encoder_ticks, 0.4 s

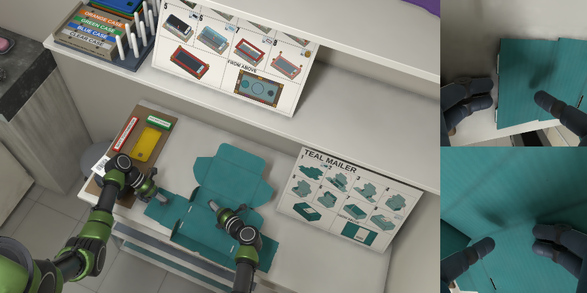R joints -10 8 72 71 -50 87, 583 -3 20, 30 39 -87, -33 -81 -48, 43, tips 0 -31 129, 12 30 130, -12 29 131. L joints 17 17 64 51 -100 72, 538 237 10, 0 -24 -97, -4 -97 24, 47, tips 0 33 130, 12 -31 131, -12 -32 130. Torso joints 721. Base. Camera 100 -142 1407, 48 15 -87, 39 -92 5
1933,2135,2871,2854,1474,3041,43,0,-31,129,12,30,130,-12,29,131,2238,2247,2777,2631,913,2864,47,0,33,130,12,-31,131,-12,-32,130,721,0,0,2048

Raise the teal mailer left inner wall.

1939,2137,2834,2914,1475,2973,48,0,-31,129,12,30,130,-12,39,135,2209,2231,2807,2601,940,2891,47,0,33,130,12,-31,131,-12,-31,131,720,0,0,2048
